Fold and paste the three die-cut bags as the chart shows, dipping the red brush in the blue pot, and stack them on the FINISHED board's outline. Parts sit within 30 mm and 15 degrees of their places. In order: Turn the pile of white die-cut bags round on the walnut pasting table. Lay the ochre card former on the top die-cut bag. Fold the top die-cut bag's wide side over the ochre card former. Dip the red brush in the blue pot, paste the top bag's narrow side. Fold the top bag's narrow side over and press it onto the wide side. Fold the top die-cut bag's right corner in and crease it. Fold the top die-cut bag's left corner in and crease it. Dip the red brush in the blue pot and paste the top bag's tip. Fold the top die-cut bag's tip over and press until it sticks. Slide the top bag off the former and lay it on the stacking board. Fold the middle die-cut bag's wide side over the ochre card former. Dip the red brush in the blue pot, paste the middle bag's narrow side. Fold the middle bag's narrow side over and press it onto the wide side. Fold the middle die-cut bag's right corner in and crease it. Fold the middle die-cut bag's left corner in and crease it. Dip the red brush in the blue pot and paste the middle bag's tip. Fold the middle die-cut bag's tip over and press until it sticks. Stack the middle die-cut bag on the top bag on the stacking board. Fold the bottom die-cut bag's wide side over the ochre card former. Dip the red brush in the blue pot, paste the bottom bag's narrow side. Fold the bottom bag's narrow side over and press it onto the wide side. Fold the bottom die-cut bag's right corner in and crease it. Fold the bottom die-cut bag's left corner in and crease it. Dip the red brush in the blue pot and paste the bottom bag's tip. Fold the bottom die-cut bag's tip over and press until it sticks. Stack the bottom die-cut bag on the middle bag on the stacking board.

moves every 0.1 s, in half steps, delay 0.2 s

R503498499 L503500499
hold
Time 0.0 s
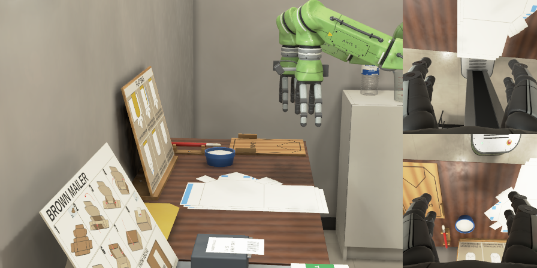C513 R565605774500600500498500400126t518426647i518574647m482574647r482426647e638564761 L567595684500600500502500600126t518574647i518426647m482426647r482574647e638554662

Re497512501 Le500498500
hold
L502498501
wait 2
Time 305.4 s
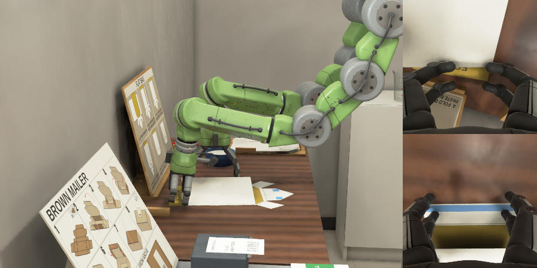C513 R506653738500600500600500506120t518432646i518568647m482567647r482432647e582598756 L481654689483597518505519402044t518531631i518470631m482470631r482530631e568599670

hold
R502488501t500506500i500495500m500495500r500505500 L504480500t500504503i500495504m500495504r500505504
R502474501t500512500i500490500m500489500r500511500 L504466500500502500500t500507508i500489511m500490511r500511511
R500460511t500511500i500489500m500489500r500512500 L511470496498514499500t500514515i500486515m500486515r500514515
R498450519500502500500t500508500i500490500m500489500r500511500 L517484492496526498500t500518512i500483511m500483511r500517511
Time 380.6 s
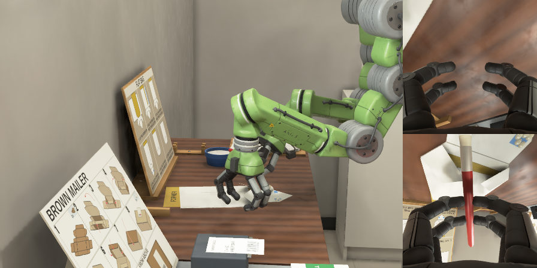C513 R529639702437571469543500410008t519487629i518511630m482511630r482488630e627605771 L523645646495600505575507435044t519530630i518470630m482470631r482530630e597607662

R506498483
R502498486
R495500491
R490496498
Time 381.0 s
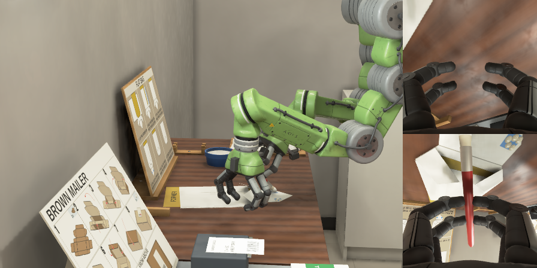C513 R531639699436571470543500410008t519487629i518511630m482511630r482488630e627605771 L523645646495600505575507435044t519530630i518470630m482470631r482530630e597607662

R492480507
R494462517
R492454538
R484456559
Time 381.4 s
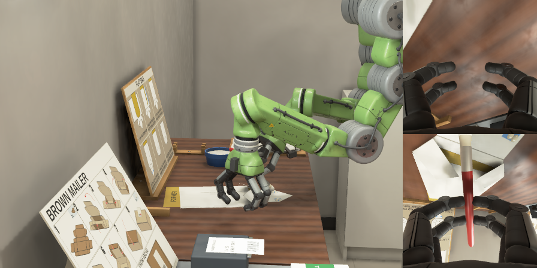C513 R529637699437571469543500410008t519487629i518511630m482511630r482488630e625605770 L523645646495600505575507435044t519530630i518470630m482470631r482530630e597607662

R480456568
R482460564t499508496i501485491m501484491r501517490
R488474541
hold
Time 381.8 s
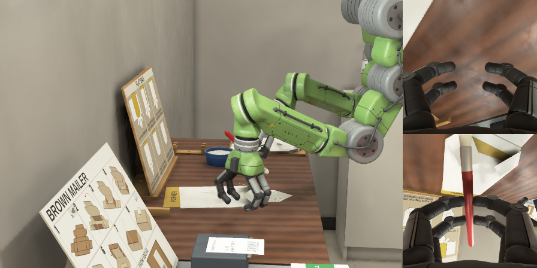C513 R526628711437571469544500410008t519487629i518511630m482511630r482488630e628603770 L523645646494600505575507435044t519530630i518470630m482470631r482530630e597607662

hold
hold
hold
R491498525501504498500
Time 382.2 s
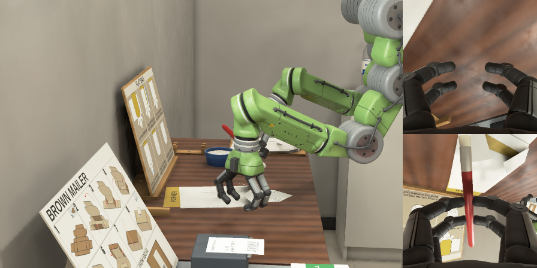C513 R524626715437571469543500410008t518487630i518511630m482511630r482488630e629603770 L523645646495600505575507435044t519530630i518470630m482470631r482530630e597607662

R480498550502510496500
R476498559501514494500
R476500559501514494500 L504498506
R476500559501514494500 L516498542497494501500
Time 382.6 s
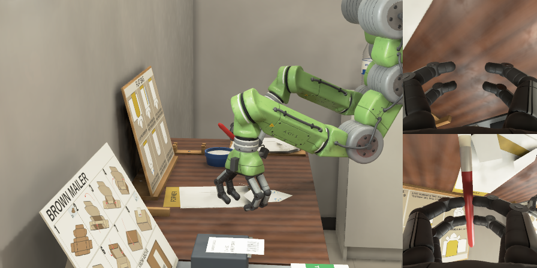C513 R522626721437572473539500408008t518487630i518511630m482511630r482488630e629602769 L523645646494600505575507435044t519530630i518470630m482470631r482530630e597607662

R477498560502514495500 L528498583495486502500
R478498563503514493500 L535500602494484504500
R478500563503514493500 L537500602496484505500
R477498560502514495500 L541500598496482505500
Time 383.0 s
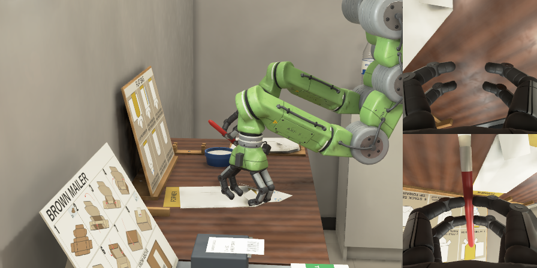C513 R516626734438576479530498405008t518487630i518511630m482511630r482488630e626602766 L527645657493600502579507440044t519530630i518470630m482470631r482530630e601608665

R476498559501514494500 L548500592497482503500
R477500560501514494500 L563502583497484503500
R477498560502516495500 L574504575497484503500
R480498559502514495500 L582506566497484503500
